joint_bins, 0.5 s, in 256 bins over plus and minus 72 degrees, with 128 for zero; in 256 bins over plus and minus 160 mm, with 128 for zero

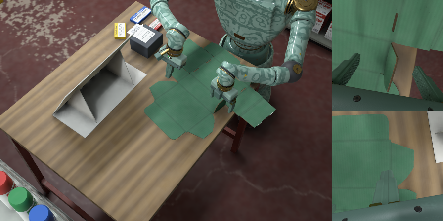R joints 106 17 -78 74 111 -115 95, 665 -95 126, 25 -3 -97, -5 -100 1, 0. L joints 87 22 -60 79 119 -137 -94, 612 144 50, -1 0 -100, 26 97 0, 97. Torso joints 176. Base. Camera 1551 486 1459, -46 -30 -84, -56 83 1

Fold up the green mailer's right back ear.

128 128 128 128 128 128 128 0 150 132 112 127 148 133 177 224 128 128 128 128
